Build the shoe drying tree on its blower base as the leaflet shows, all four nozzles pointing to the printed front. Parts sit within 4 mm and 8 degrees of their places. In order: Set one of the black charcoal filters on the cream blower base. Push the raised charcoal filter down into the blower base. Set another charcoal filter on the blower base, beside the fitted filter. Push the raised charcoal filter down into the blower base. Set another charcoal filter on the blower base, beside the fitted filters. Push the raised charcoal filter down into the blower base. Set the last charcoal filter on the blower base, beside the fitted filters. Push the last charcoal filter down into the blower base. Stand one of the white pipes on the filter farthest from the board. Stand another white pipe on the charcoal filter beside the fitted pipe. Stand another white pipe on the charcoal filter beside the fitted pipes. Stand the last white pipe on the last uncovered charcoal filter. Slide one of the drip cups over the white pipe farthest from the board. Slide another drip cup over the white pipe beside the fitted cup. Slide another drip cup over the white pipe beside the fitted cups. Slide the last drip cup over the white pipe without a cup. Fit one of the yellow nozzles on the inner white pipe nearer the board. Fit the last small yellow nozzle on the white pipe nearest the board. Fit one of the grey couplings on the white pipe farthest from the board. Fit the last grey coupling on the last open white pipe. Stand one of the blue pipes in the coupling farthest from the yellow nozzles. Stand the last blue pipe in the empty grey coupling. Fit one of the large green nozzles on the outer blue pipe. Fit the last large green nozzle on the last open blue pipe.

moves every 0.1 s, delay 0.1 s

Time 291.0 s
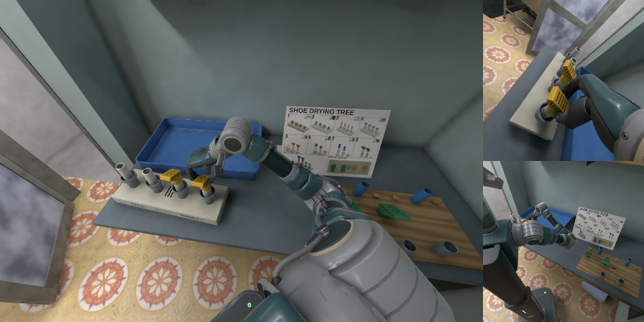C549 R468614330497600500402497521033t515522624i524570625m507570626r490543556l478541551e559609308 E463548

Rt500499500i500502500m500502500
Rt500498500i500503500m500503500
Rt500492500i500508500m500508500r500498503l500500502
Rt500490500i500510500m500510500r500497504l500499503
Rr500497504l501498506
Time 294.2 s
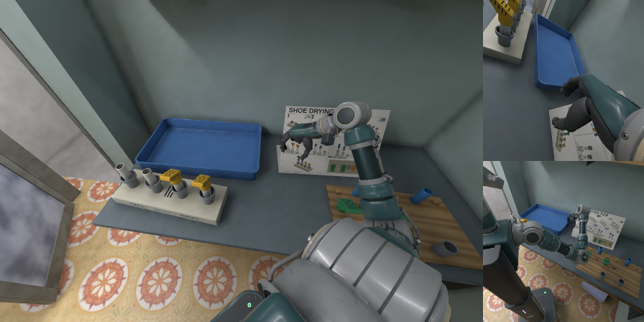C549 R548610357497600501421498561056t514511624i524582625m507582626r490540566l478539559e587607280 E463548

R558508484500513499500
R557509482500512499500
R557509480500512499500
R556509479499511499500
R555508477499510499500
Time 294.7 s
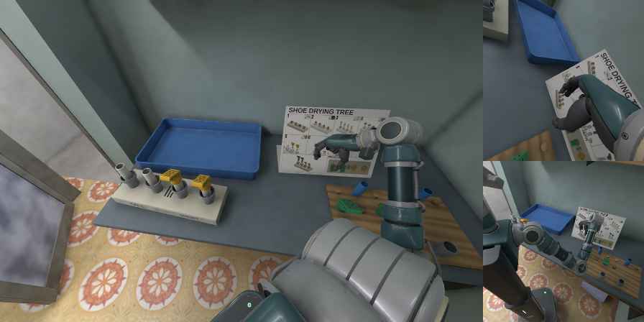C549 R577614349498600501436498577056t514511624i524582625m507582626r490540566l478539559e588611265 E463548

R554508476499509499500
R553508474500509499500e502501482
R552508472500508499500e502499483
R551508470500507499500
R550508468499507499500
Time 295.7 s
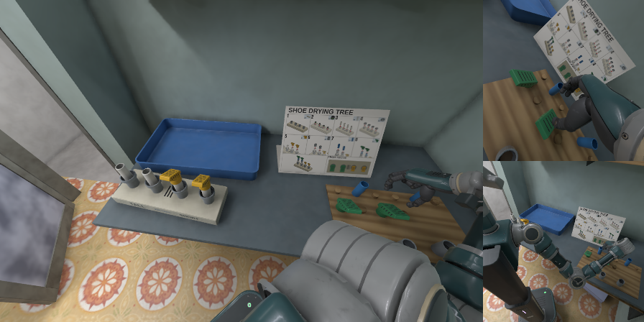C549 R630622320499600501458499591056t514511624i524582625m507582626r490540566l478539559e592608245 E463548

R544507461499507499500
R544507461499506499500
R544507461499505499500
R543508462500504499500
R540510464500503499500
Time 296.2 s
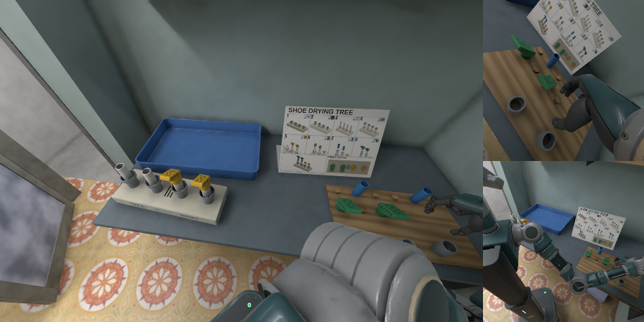C549 R653626300499600500468500595056t514511624i524582625m507582626r490540566l478539559e596601238 E463548

R533515470
R524521478499501499500
R514525487
R505524494
R500517498
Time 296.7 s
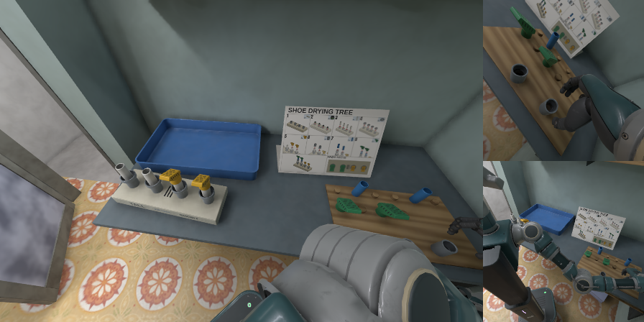C549 R667635289500600500470500595056t514511624i524582625m507582626r490540566l478539559e601594239 E463548

R498508500
hold
hold
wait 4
R497498501
hold
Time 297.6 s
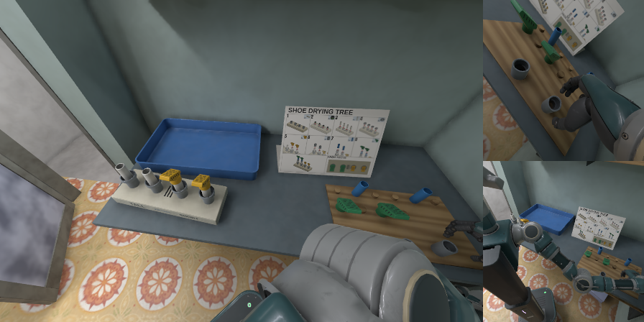C549 R667639288500600500470500595056t514511624i524582625m507582626r490540566l478539559e601594239 E463548

R497499501
hold
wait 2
R495505501
R492511503
R492516503
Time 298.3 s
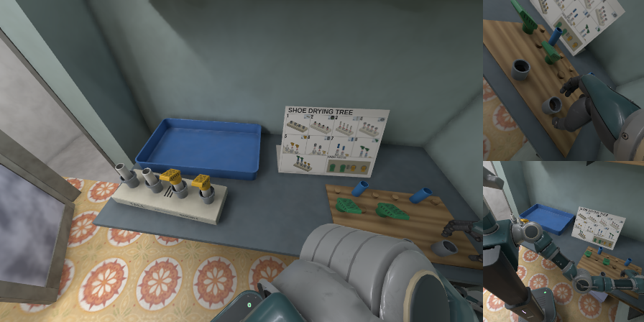C549 R666640289500600500470500595056t514511624i524582625m507582626r490540566l478539559e600595239 E463548

R495516502
R497514501
R497511500
hold
R498502500
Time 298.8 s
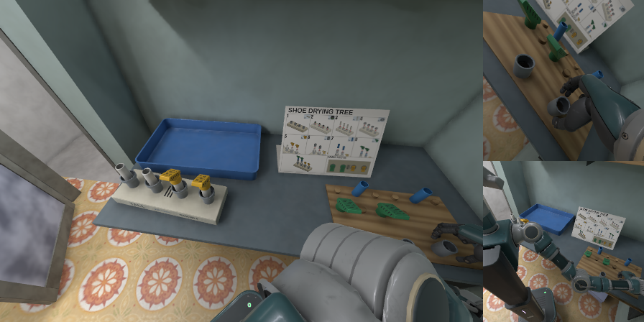C549 R665647289500600500470500595056t514511624i524582625m507582626r490540566l478539559e598599240 E463548

hold
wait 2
Rt501505500i500495500m499495500
hold
Rt500505500i500495500m500495500
Rt500504500i500495500m500494500
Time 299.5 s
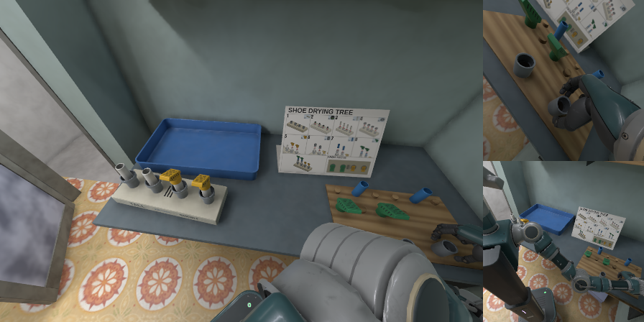C549 R665648290500600500470500595049t515514624i524579625m506579626r490540566l478539559e598599240 E463548

Rt500504500i500495500m500494500
Rt500504500i500495500m500494500
Rt500504500i500495500m500494500
Rt500504500i500495500m500494499
Rt500499500i500495500m500500499
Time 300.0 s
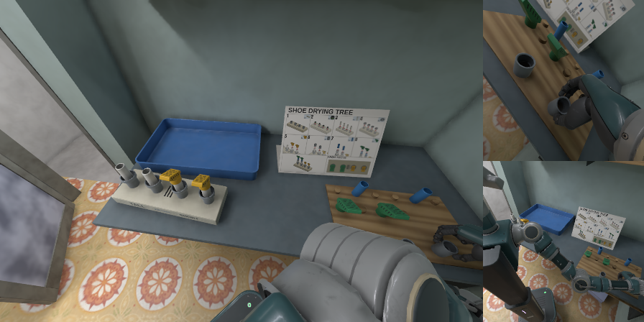C549 R665647290500600500470500595037t515519624i524571625m506571626r490540566l478539559e598598240 E463548

Ri500495500
Rt500502500i499500500m500498500
Rt500508499i499499499m500496499
Rt501511499i499498499m500495499r500500497l500500497
Rt500508499m500496499l501500497
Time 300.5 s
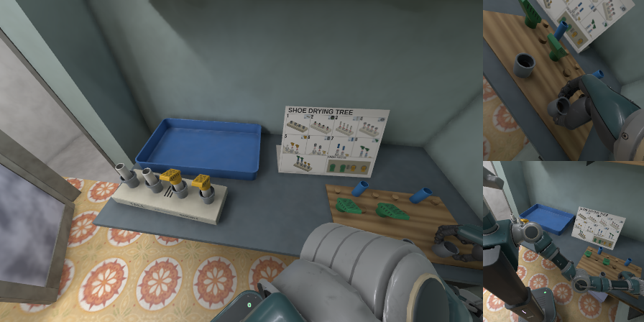C549 R665647290500600500470500595035t515519624i524568625m506570625r490540566l478539559e598598240 E463548

R498495500t500509499m500495499r500500497
R498488500t500510498i500496499r500500497l501501498
R498481500m500494498l500500498
R498476500r500500497l500500498e504495502
R496469502r500500497l500500498
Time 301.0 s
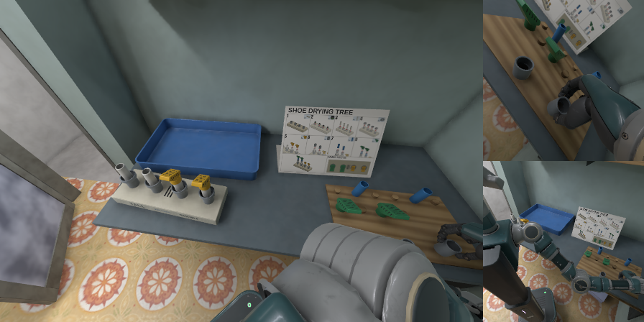C549 R665643289500600500470500595034t515520624i524568625m506570626r490540561l479540555e599598239 E463548

R493461505
R484456511r500501498l500501498
R474455519
R463462527500499501500
R457470532500498501500t500511498i499495499m500493498r499501499l500501499
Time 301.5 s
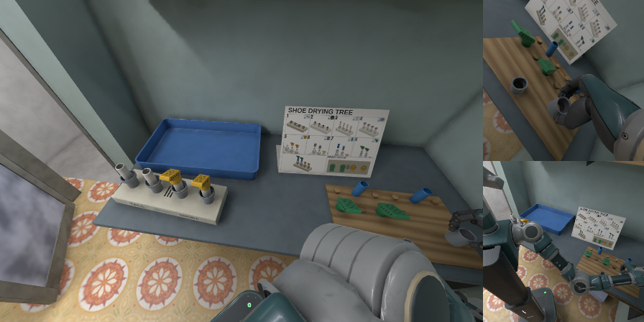C549 R659625294501600500470500595034t515520624i524568625m506570625r490541558l478541552e598597237 E463548

R453480535500498501500t500513498
R452486536500497501500r500501499
R451491536501497501500t501513498r500501499e495509505
R451493536501496502500m499492498e496506504
R450495536501496502500r500501499
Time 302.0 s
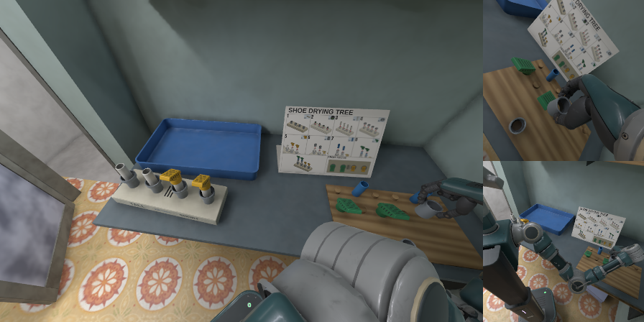C549 R637615310500600500466500594034t515520624i524568625m507570625r490542556l478542551e594604239 E463548

R450495537501496501500
R449496536500496501500
R449496535500495501500
R449495533501495502500
R448495532501496502500
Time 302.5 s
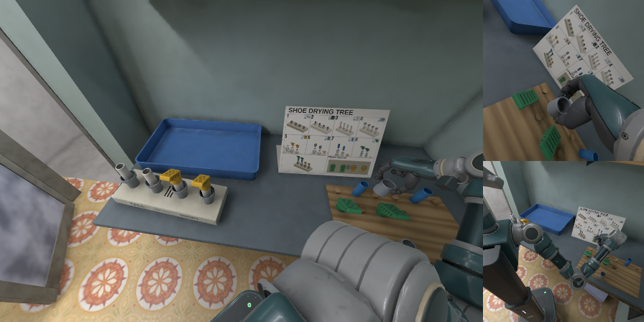C549 R612613328498600500460499591033t516520624i524568625m506570626r490543556l478542551e592607245 E463548

R447495531501496502500
R446495530501496501500
R445495528501496501500
R444495525500496501500
R443495523500496501500t499513497
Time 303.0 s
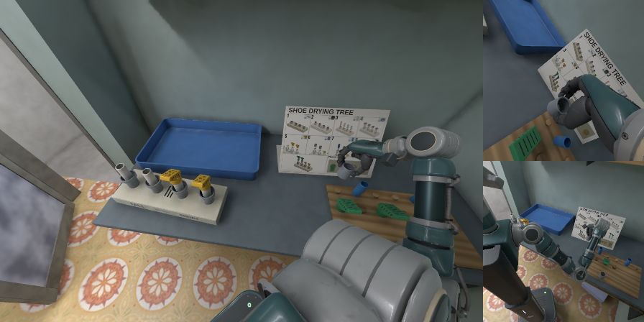C549 R586611343496600501453497588033t516520624i524568625m506570626r490543556l478542551e591610255 E463548

R443494521501496501500
R442495518501496501500
R441494516501496501500
R439495512500496501500
R439494509501496501500
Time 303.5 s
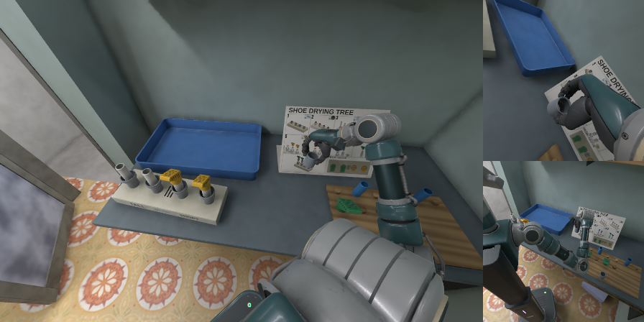C549 R554609354495600501447497585033t515520624i524568625m506570626r490543556l478542551e590608271 E463548

R439494506501496500500
R439494504501496500500
R439495503500497500500
R439495502500497501500
R438494500500497501500
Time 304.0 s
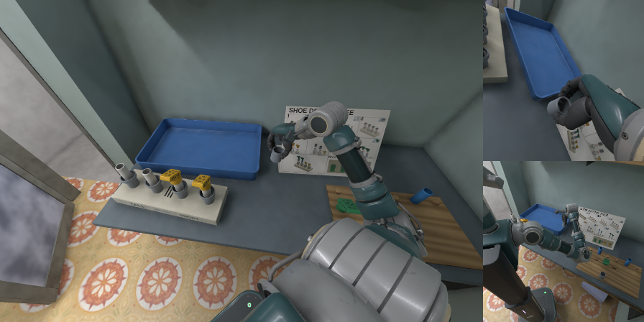C549 R524607356496600501442497581033t515520624i524568625m506570626r490543556l478542551e587602288 E463548

R437494499500497500500
R437494498501497500500
R438494497501497500500e469492541
R438494496500497500500e457502538
R437494496500497500500e447509534
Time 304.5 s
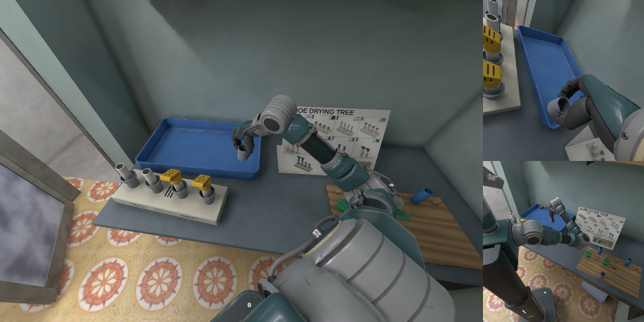C549 R497605356497600501438497579033t515520624i524568625m506570626r490543556l478542551e579595305 E463548

R437494495500497500500
R438494493500497500500
R439494493500497499500
R439494493500497499500
R439495493500497499500m500492496
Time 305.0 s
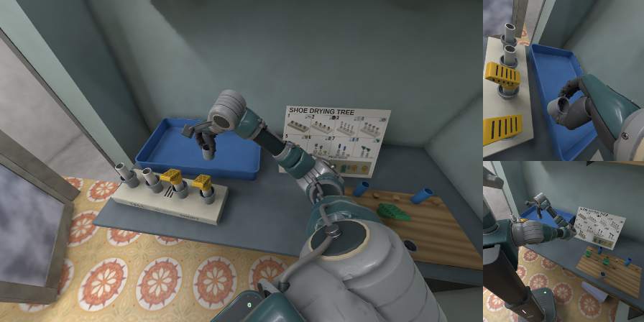C549 R467602354498600500435498576033t515520624i524568625m506570626r490543556l478542551e550599319 E463548

R440495493500497500500
R440495493501497500500
R440494492501497500500
R439494492
R439495492500498500500
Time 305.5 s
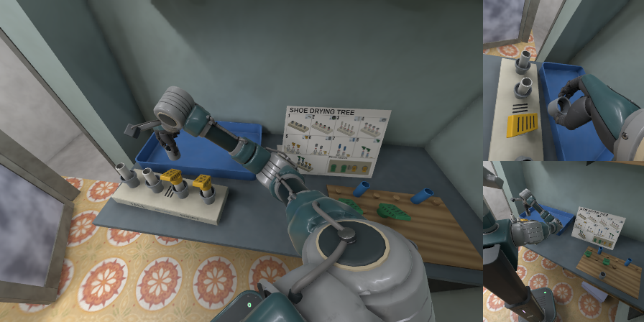C549 R436600352499600500431500572033t515520624i524568625m506570625r490543556l478542551e521597323 E463548

R440495493
R441495493500499500500
R442495493
R444496493
R450498494
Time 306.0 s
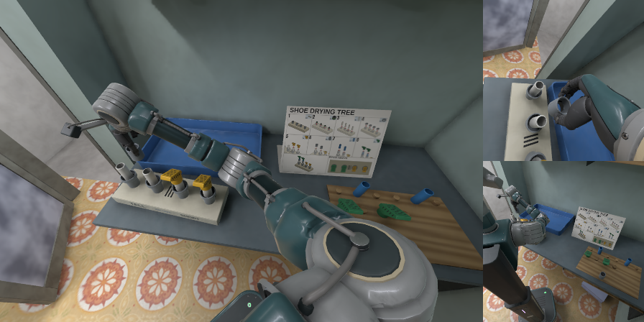C549 R407598349500600499430501571033t515520624i524567625m506570625r490543556l478542551e495589320 E463548

R458501495
R470508496501500500500
R483514498
R494515498
R499509499500500501500
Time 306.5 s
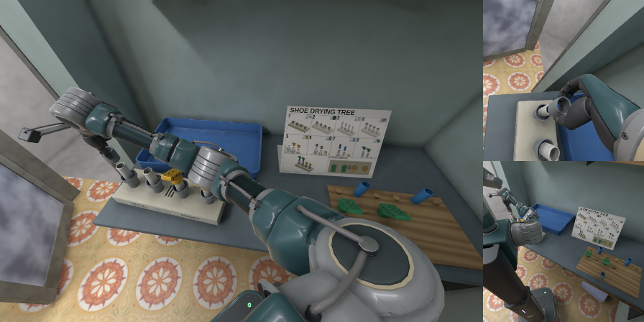C549 R388601348501600500429501571033t515520624i524567625m506570625r490543556l478542551e480582314 E463548

hold
hold
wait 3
R501499499
R502499498
R502500497
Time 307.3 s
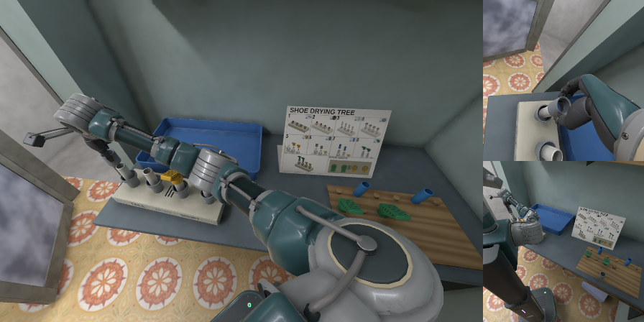C549 R388603348500600500429500571033t515520624i524567625m506570625r490543556l478542551e481583313 E463548

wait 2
R500499499
hold
R500501500
R500506502
R500510504499500500500t501513498m500492498
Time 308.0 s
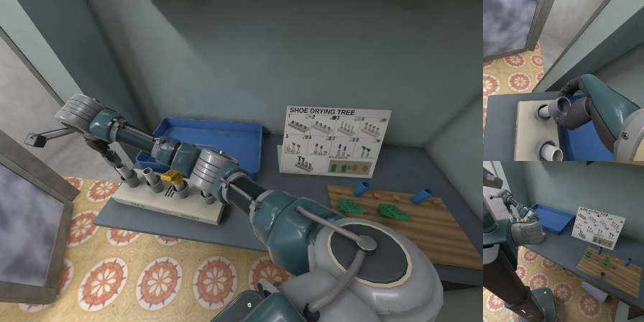C549 R388603348500600500429500571033t515520624i524567625m506570625r490543556l478542551e481583313 E463548

R500512503
R500512501
R500510499
R501508499
R500506499
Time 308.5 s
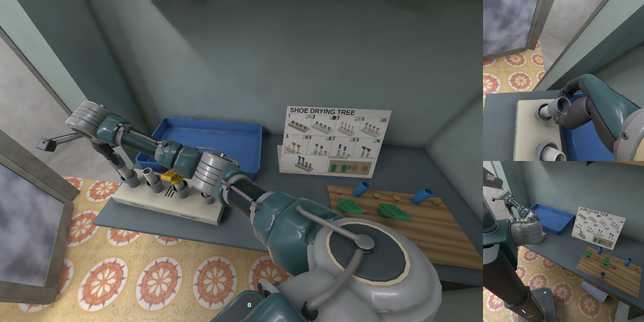C549 R388609349500600499429501571033t515520624i524568625m506570625r490543556l478542551e482585313 E463548

R500505498
R500504498
R500503498
hold
R500503498500500500500
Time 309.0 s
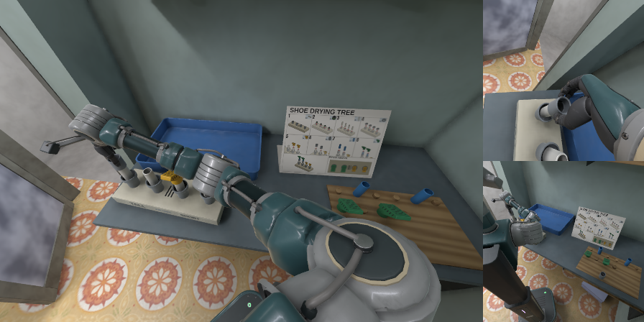C549 R388611349500600499429500571033t515520624i524567625m506570625r490543556l478542551e482587313 E463548

hold
hold
hold
R500504499t501517497i500494499m500491497
R500506499500500500500t502527493i499488497m499486495r500500501
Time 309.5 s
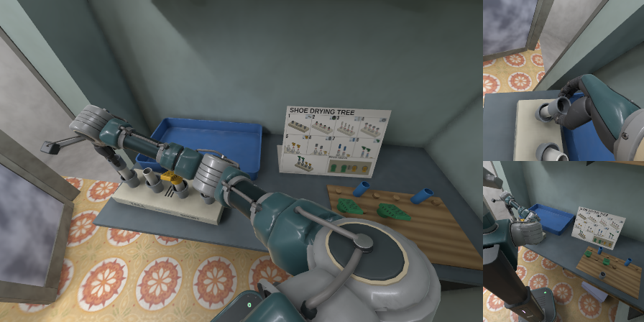C549 R388611349499600499429500571033t515520624i524567625m506569625r490543556l478542551e482587313 E463548

R500508499t503534489i498485496m499483493
R500510499
R500512500t503534489m500482494r499501499
R501513499
R501512499i498485495m500482493
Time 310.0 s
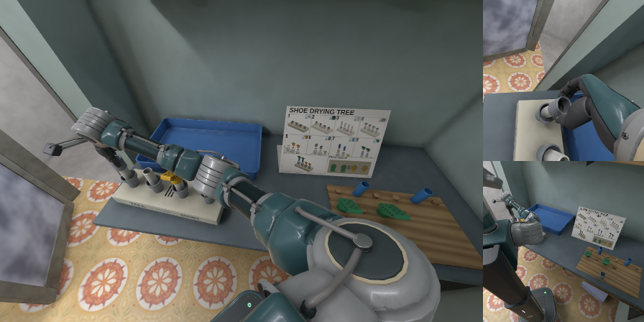C549 R387613350499600499429500571032t515521624i524567625m505569625r490543556l478542551e482587313 E463548

hold
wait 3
R501508499500500500500
R502510499500500501500
R502512499
R501514499
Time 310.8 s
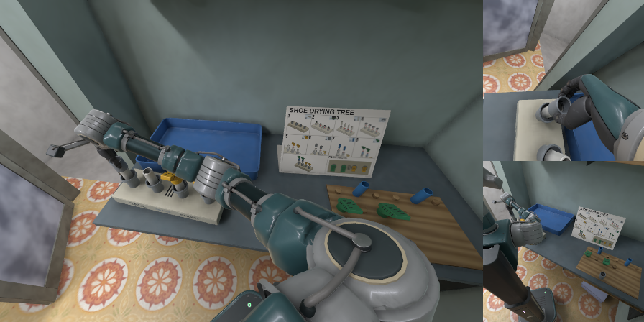C549 R387614350498600499429499570031t515521624i524566625m506569625r489543556l478542551e482589313 E463548

R501515499
R501515499
R501513499
R501512499t503534488i498485495m500483494
R501508499
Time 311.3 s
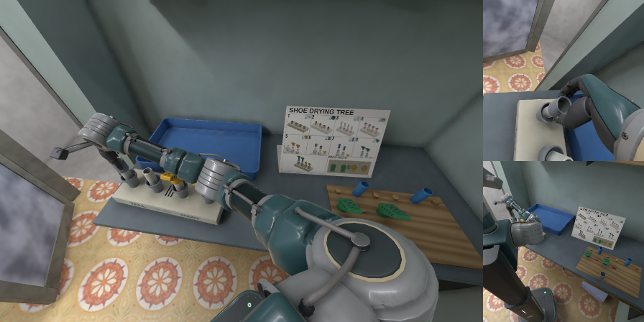C549 R387616350497600500429498570031t516521624i524566625m506569624r489543556l478542551e482590313 E463548

R501504499
R501503499
hold
hold
hold
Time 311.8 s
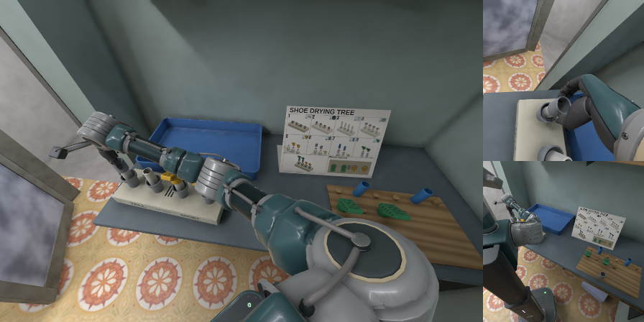C549 R387616350498600499429499571031t516521624i525566625m506569625r489543556l478542551e483589312 E463548

R501504498
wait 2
Rt501518496i498492498m500491497
Rt500499500i500499500m500499500
Ri500501500m500501500
Rt500499500i500502500m500502500
Rt500499500i500502500m500502500
Rt500498500i500503500m500502500
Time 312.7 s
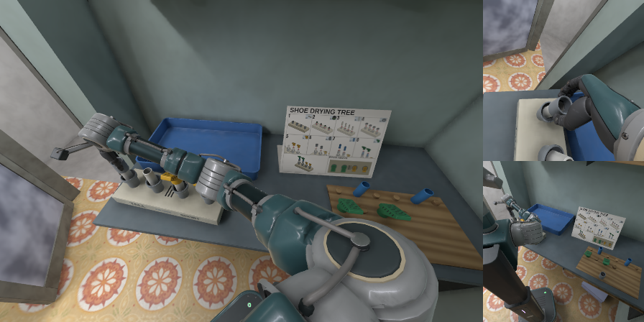C549 R388617350498600499429499571037t516518624i524569625m506571625r489543556l478542551e484590312 E463548

Rt500493500i500510500m500508500r500498503l501498502
Rt499493500i500512500m500510500r500499503l501498503
Ri499510500r500498506l500498505
Rt500499500r500500504
Rr500500502l500500502
